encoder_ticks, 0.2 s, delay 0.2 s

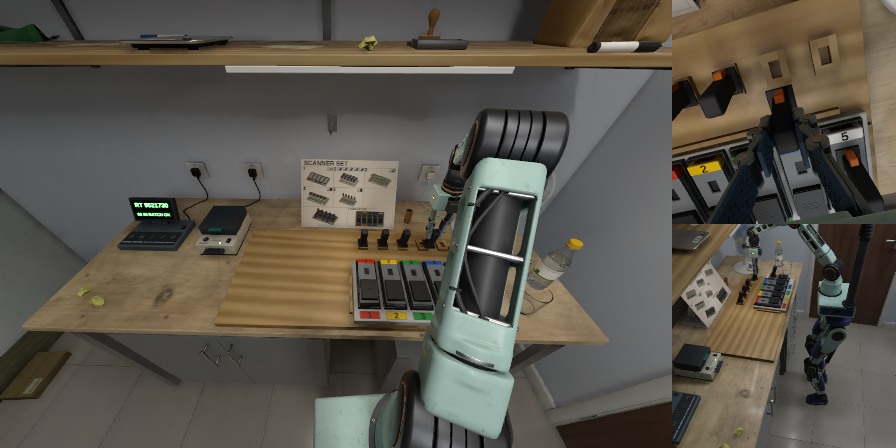R joints 23 41 -4 80 3 59 -23, 555 -249 150, 0 0 -100, -8 -100 0, 23. Torso joints 420. Base. Camera 4 130 703, 74 -4 -67, -5 -100 0
2309,2518,2004,2957,2084,2717,1786,23,420,0,0,2048

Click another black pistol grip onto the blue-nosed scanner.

2343,2364,1996,3192,2079,2642,1739,13,419,0,0,2048
